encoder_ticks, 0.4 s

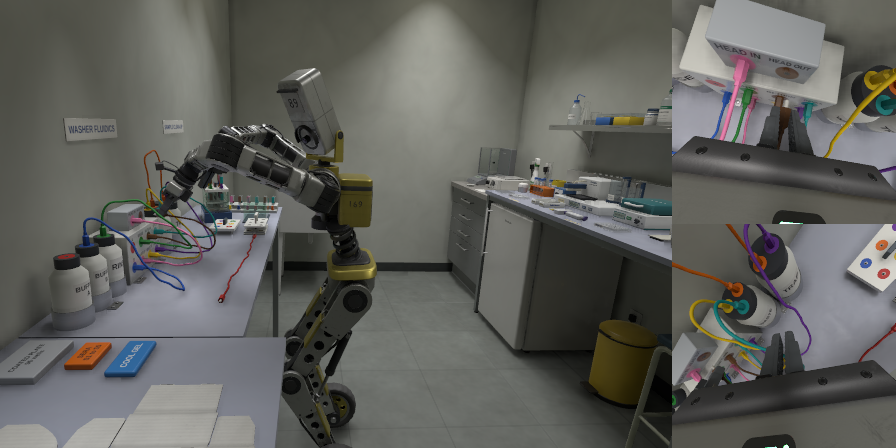R joints 123 29 -101 105 -92 88 -67, 485 -109 254, 50 -14 -85, -57 -79 -21, 5. L joints 117 24 -112 94 -100 66 -105, 568 84 187, 57 2 -82, 3 -100 0, 14. Torso joints 381. Base. Camera 63 1418 489, -5 -97 -24, -100 4 3
3450,2377,900,3240,999,3050,1282,5,3382,2317,770,3113,914,2802,851,14,381,0,0,2048

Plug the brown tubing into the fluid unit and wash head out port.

3449,2377,890,3240,998,3065,1301,8,3374,2309,769,3105,908,2797,855,0,381,0,0,2048
